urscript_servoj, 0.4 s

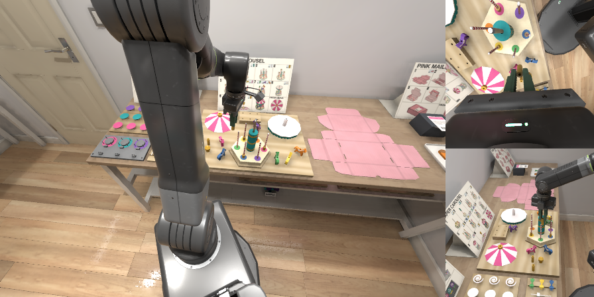R joints 32 22 95 0 63 -77, 374 -274 217, 0 0 -100, -71 71 0, 13. Torso joints 428. Camera -99 -31 685, 59 -24 -77, -38 -92 0
servoj([0.5599, 0.3761, 1.6591, 0.0032, 1.1063, -1.3479])
rq_move(225)
set_torso([0.428])

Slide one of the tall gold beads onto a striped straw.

servoj([0.5996, 0.4111, 1.6281, -0.0018, 1.1014, -1.3855])
rq_move(233)
